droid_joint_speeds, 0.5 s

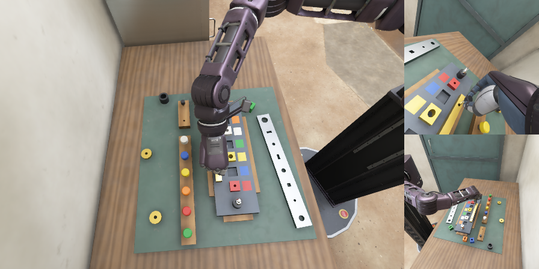R joints 91 46 -108 87 117 -42 -43, 535 -131 89, 0 0 -100, 35 94 0, 2, tips 13 30 104, 13 51 105, 5 38 53, -8 35 47, -18 35 43. Torso joints 697. Base. Camera 630 17 599, -16 -43 -89, -91 41 -3

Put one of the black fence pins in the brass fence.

[-0.06, 0.02, 0.04, -0.02, 0.03, 0.02, -0.08, 1.00, 0.000, 0.000, 0.000, 0.000, 0.000, 0.000, 0.000, 0.000, 0.000, 0.000, 0.000, 0.000, 0.000, 0.000, 0.000, 0.000, 0.000, 0.000, 0.000]
